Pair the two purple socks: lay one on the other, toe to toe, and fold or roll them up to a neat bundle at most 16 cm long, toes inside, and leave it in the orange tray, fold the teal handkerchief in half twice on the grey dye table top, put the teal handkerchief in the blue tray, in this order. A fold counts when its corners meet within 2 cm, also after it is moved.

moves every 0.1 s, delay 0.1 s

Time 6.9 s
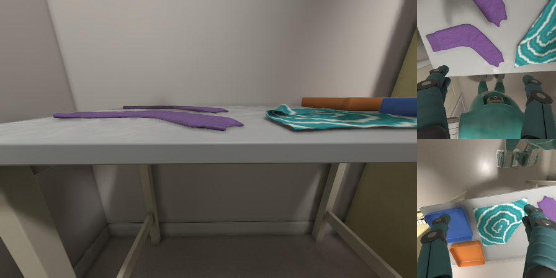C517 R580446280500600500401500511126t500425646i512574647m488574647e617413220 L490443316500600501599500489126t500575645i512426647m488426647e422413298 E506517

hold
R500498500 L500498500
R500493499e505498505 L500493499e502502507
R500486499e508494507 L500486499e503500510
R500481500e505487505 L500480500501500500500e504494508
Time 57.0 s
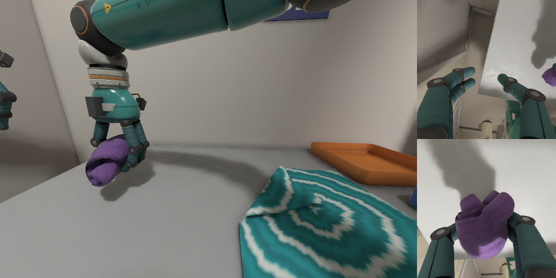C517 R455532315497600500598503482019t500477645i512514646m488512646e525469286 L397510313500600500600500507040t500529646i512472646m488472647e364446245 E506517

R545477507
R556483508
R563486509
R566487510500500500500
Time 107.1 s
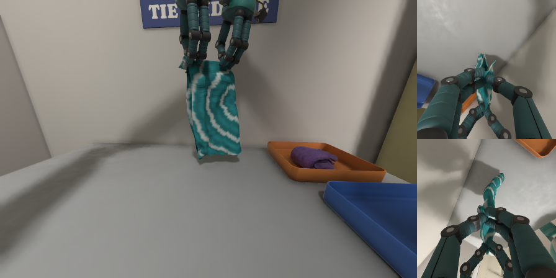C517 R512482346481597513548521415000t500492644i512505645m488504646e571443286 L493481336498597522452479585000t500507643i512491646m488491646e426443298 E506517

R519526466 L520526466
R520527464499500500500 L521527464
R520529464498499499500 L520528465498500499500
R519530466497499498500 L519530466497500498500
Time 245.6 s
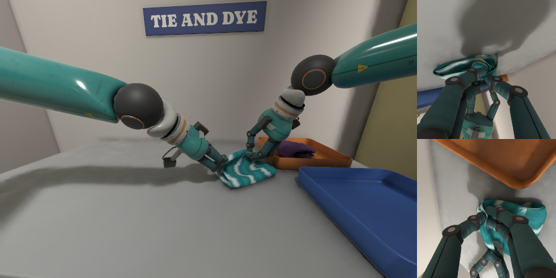C517 R532544348471586543532551420000t500491647i512506647m488506648e605476276 L508543336562562548464468588000t500504646i512493648m488501645e401486294 E506517

R496503502496500498500 L495504501499501498500
R496503501495500498500 L495504500499500498500
R495504500495500498500 L495503499499500498500
R495503500495500498500 L494503499498501498500
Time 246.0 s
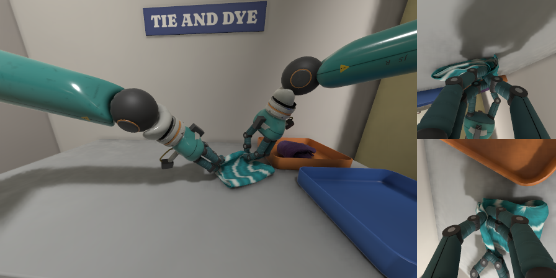C517 R530546348473589537534545417000t500491647i512506647m488506648e601476279 L506544337564561547464469588000t500504646i512493648m488501645e399486293 E506517

R496502500 L495502499
R498501500498501499500 L497501500499500499500
hold
L499500500
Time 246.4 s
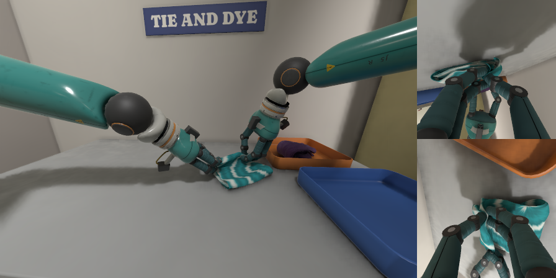C517 R528547348476591533534540415000t500491647i512506647m488506648e598476281 L505545337565560545464472589000t500504646i512493648m488501645e397486292 E506517

hold
hold
R500500500499500500500 L500500499499500500500
R500501500497500499500 L500501499498500500500
R500501500495500498500 L500501500496500499500
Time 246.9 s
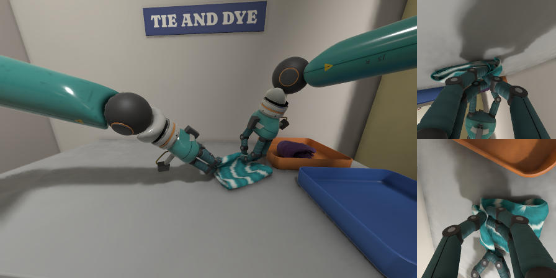C517 R528547348476592531534538414000t500491647i512506647m488506648e598476281 L504545337565561545464473589000t500504646i512493648m488501645e397486292 E506517

R501502499493499497500 L500501500494500498500
R501502500492499497500 L500501499493500498500
R500502500492500497500 L501502499494500498500
R500501499494500497500 L501500500495500499500
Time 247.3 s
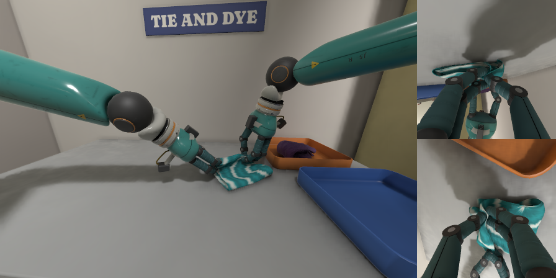C517 R529548348479596521537528411000t500491647i512506647m488506648e594476284 L505546336567563540463482591000t500504646i512493648m488501645e398484292 E506517

R499501499496500498500
R500500500t500511494i500493496m500491495 L500500500499500500500t500492495i500509495m500501498
Rt500501497i500502498m500501497 L500500500t500503499i500499498m500492501
Rt500494499i500508500m500508499 Lt500511500i500492499m500485501
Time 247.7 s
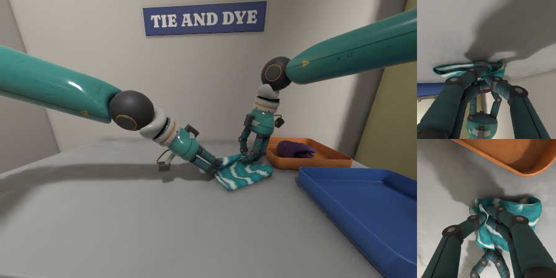C517 R529548347482597517537522410000t500491646i512507647m488506648e590476285 L505546336567564537463486592000t500505645i512493648m488500645e398482293 E506517

Rt500493499i500508500m500509499 Lt500512500i500491499
Rt500493501i500507501m500508500 Lt500510501
Rt500497500i500503500m500504500 Lt500504500i500497500
hold
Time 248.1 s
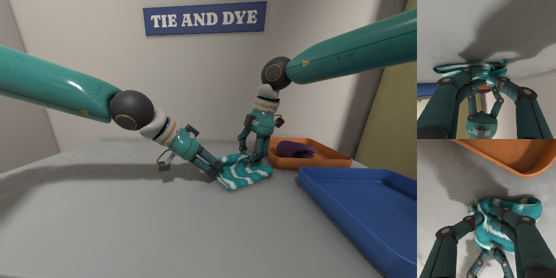C517 R529548348482597517537522410014t500484645i512515647m488514646e590476285 L505546336567564537463486592014t500516645i512485646m488486646e398482293 E506517

Rt500496500i500504500m500504500 Lt500503500i500496500m500495500
R500499500 L500499500
R500498500t500496500i500504500m500504500 L500498500t500504500i500496500m500495500
R500495500t500495500i500505500m500505500 L500496500t500505500i500495500m500494500
R500494500 L500494500e500492501
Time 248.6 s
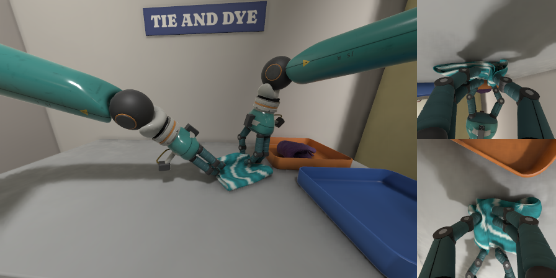C517 R529547347482597517537522410022t500480645i512519647m488519646e591476285 L505545336567564537463486592021t500520645i512481646m488481646e398482293 E506517

R500492500499499500500t500495500i500505500m500505500 L498494500499500499500t500506500i500494500m500494500
R500490500497499499500t500500501i500501500m500501500 L496495499497500498500t500504500
R499485500494499497500t500501500 L493496499495500496500t500511500i500489500m500489500
R498480500492499495500 L490496500494500494500t500510500i500489500m500490500
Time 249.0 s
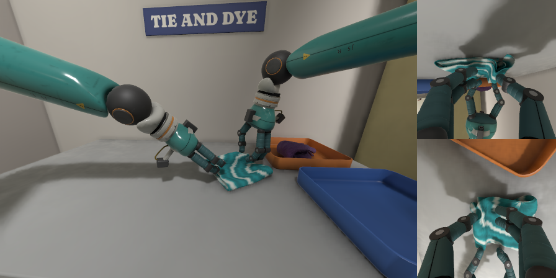C517 R529544347482597514538520410031t500475645i512523647m488523646e590474286 L504543336568564536463488592034t500526645i512476646m488475646e397478293 E506517

R498478498491499493500i500499500 L487499502494500493500i500492500
R498479496491499493500 L487502503495501493500
R498484497493499494500 L489502503496501494500
R499489498496499496500 L493501502497500496500
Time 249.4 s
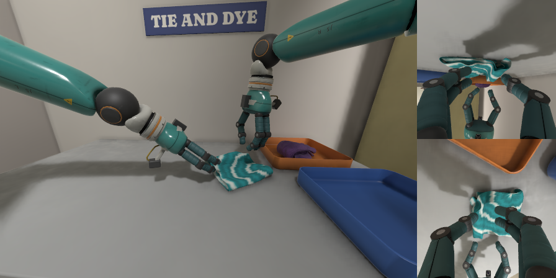C517 R528535346491600502540505409029t500477645i512522646m488523646e582469289 L499542337574560531462499593053t500535645i512466646m488466646e395473292 E506517

R499495498498500498500
L499501501
R500500500 L499501500500500500500
L500500500
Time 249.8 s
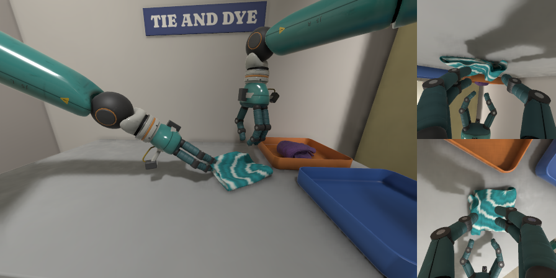C517 R528532345495600498541500409029t500477645i512522646m488522646e579467290 L497543337576558529463503593053t500536645i512466646m488465646e396469292 E506517

Lt500496500i500504500m500504500
L501500498t500495500i500505500m500505500
L502500494t500495500i500505500
L502501490t500499500i500501500m500500501
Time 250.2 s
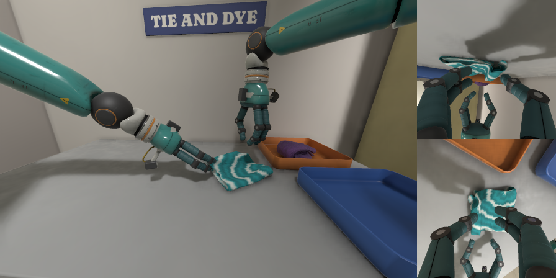C517 R528532346495600498541500409029t500477645i512522646m488522646e579467290 L497543337577557529463503593048t500533645i512468647m488468646e395469292 E506517

L503501488t500496499i500503499m500503499
L504501486499500501500t500498500i500502500m500503500
L504500486t500496499i500503499
L503500490t500500501i500501500
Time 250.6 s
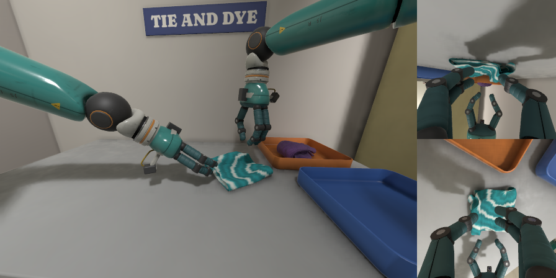C517 R528532346495600498541500409029t500477645i512522646m488522646e579467290 L499543332576558529462503593041t500529645i512471646m488471646e392476289 E506517

L502500494
L501500497i500500501
hold
hold
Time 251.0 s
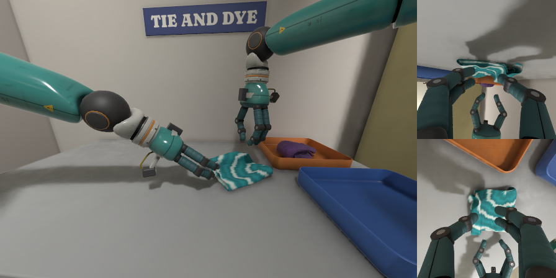C517 R528532346495600498541500409029t500477645i512522646m488522646e579467290 L500543329576558529462504593040t500529646i512472646m488472646e390479288 E506517

hold
R500501500t500493500i500507500m500506500 L500498502499499503500t500501500i500499500m500499500e504491504
L501494504498498506500e508483508
R500502501 L502490508496498511500
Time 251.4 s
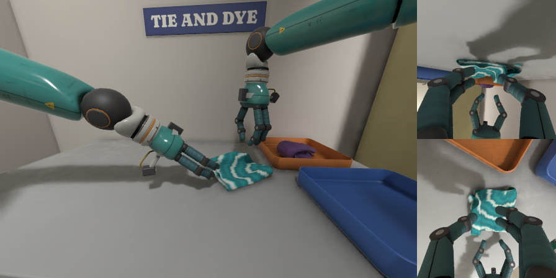C517 R528532346495600498541500409035t500473645i512525647m488525646e579467290 L500542329574561529461503592041t500530646i512472647m488472646e391478289 E506517

R500503502m500503500 L503489511495498515500
R500504503500502500500 L504489514494500517500
R499506504499504501500 L505494515494503518500
R498507505499506502500 L506495517494505519500
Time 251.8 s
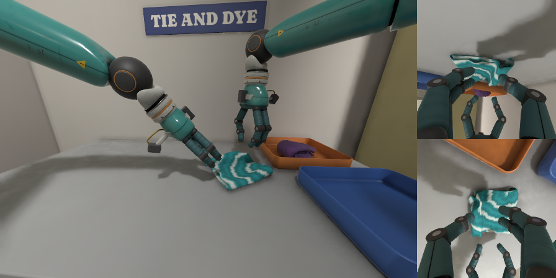C517 R528533347495600498539500408042t500470645i512529647m488529646e578468290 L500538334558578524460501592042t500530646i512471647m488471646e400465295 E506517

R498507506499507502500 L507498517493506519500
R498506507499507502500 L508498517493507518500
R498506507498506502500 L508499516494508517500
R498507506498506502500 L508499516494508517500
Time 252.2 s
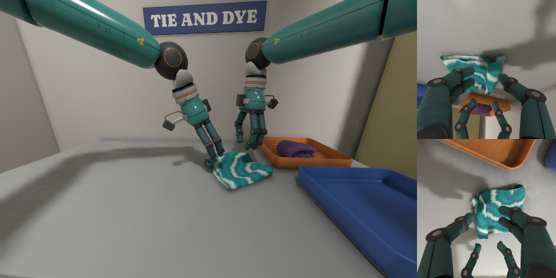C517 R527536349491600496530499405042t500470645i512529647m488529646e576470291 L503537342536592512469500595042t500530646i512471647m488471646e416460301 E506517

R498506506499506501500 L507500514494506516500
R499504505500505501500 L506499511496504512500
R499503503 L503500507498503508500
R500501501500501500500 L501500503
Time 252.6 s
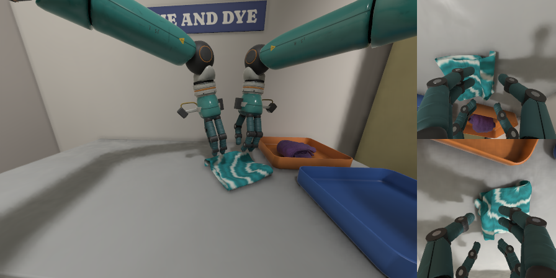C517 R526539352489599496522498403042t500470645i512529647m488529646e572472291 L506537347516599502478502597042t500530646i512471647m488471646e436461305 E506517

R499500500
hold
hold
R500503500 L500503501t500499500i500501500m500501500
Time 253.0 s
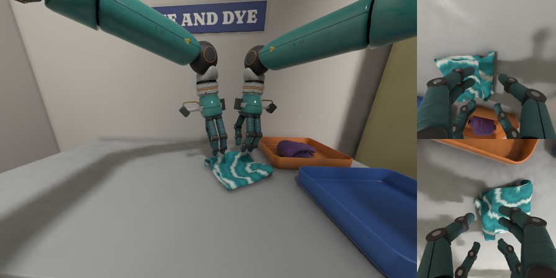C517 R526539352489599495522498402042t500470645i512529647m488529646e572472291 L506537347515599502478502598042t500530646i512471647m488471646e437461305 E506517

R500506500t500504499i500497499m500497499 L500506500
R500510500t500501500i500499500m500500501 L500511499
R500513499t500503500i500498500m500498500 L500515499500501501500
R501515499500501501500t500499500i500500501m500500501 L500517500
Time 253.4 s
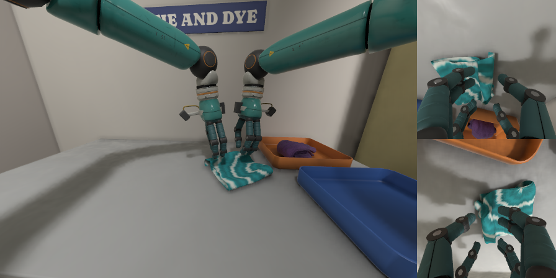C517 R526543352489599496522498402039t500472645i512528646m488528647e572475291 L506542347515599502478501598040t500529646i512472647m488472646e438463305 E506517

R501515499t500499500 L500515500
R500511500 L500511500
R499507499 L500508500
Rm500500499
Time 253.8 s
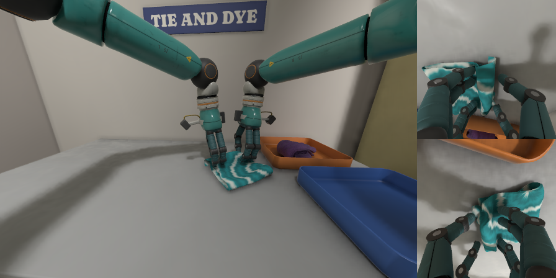C517 R526547351488599496521498402040t500471645i512528647m488528647e572477291 L506547347514599502479501598040t500529646i512472647m488472646e438466305 E506517

hold
hold
Rt500504500i500494499m500495500 Lt500494500i500505500m500505500
Rm500496500
Rt500504500m500496500 Lt500494500i500505500m500505500
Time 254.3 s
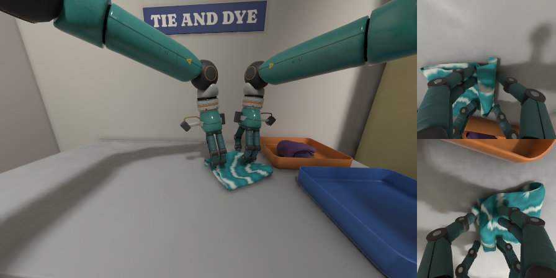C517 R526548351488599496521498402038t500472645i512527647m488527646e572477291 L506547347514599502479501598038t500528646i512473647m488473646e438466305 E506517

Rt500504500i500495500m500496500 Lt500494500i500505500m500505500
Rt500504500m500496500 Lt500494500i500505500m500505500
Rt500504500i500496500m500496500 Lt500494500i500505500m500505500
Rt500504500i500496500m500496500 Lt500494500i500505500m500505500
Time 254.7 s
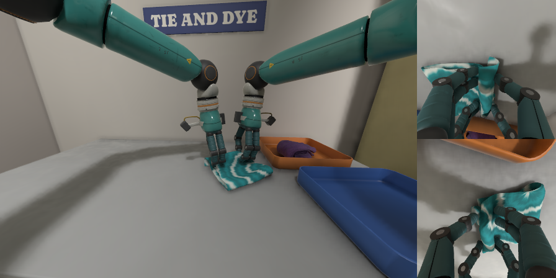C517 R526548351488599496521498402027t500477645i512520646m488522646e572477291 L506547347514599502479501598023t500520646i512479647m488480646e438466305 E506517

Rt500504500i500496500m500496500 Lt500494500i500506500m500505500
Rt500504500i500496500m500496500 Lt500494500i500506500m500505500
Rt500504500i500496500m500496500 Lt500494500i500506500m500505500
Rt500504500i500496500m500496500 Lt500494500i500506500m500505500
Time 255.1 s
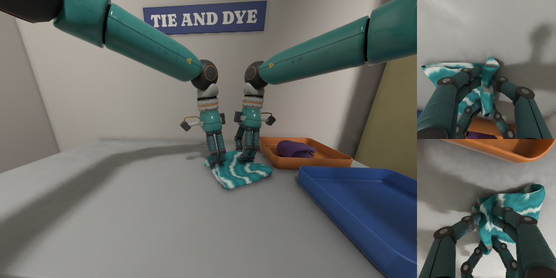C517 R526548351488599496521498402017t500482645i512516646m488517646e572477291 L506547347514599502479501598011t500513646i512485647m488485647e438466305 E506517

Rt500504500i500496500m500496500 Lt500493500i500506500m500506500
Rt500504500i500496500m500496500 Lt500492499i500507499m500506499
Rt500504500i500496500m500496500 Lt500498498i500508499m500507499
Rt500504500i500495500m500496500 Li500508499m500508499
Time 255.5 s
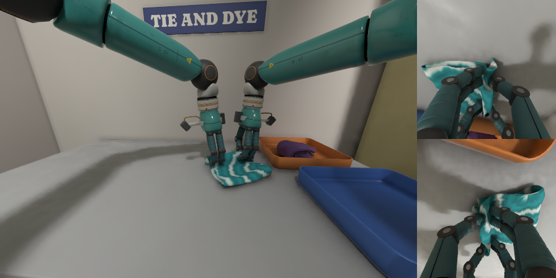C517 R526548351488599496521498402008t500487645i512511646m488513646e572477291 L506547347514599502479501598003t500509647i512489648m488488648e438466305 E506517

Rt500504500i500495500m500495500 Li500503498
Rt500504500i500495500m500495500 Lm500507499
Rt500505500i500494500m500495500 Lt500497499m500508499
Rt500506500i500493500m500494500 L500501500t500495498i500505499m500504498
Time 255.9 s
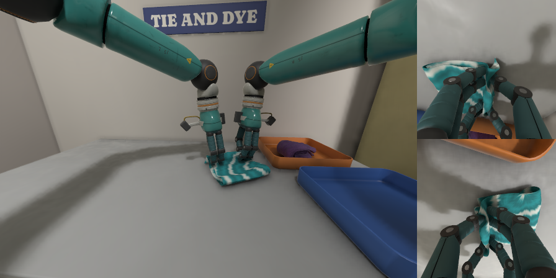C517 R526548351488599496521498402002t500489646i512508647m488509647e572477291 L506547347514599502479501598003t500512647i512491647m488493648e438466305 E506517

Rt500501499i500492499m500493499 Lt500488495i500510497m500508496
Ri500496498m500492499 Lt500482491i500514494m500513493
Rt500512495i500491495m500492496 Lt500481491i500515494m500514493
Rt500519492i500487493m500489494 Li500514493
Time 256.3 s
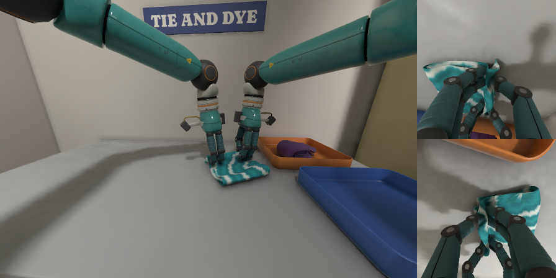C517 R526548351488599496521498402002t500487647i512505649m488506648e572477291 L506547347514599502479501598001t500511646i512492647m488493648e438466305 E506517

Rt500523489i500484492m500486492 Lm500514493
Rt500522490
hold
hold
R501495499 L501494498
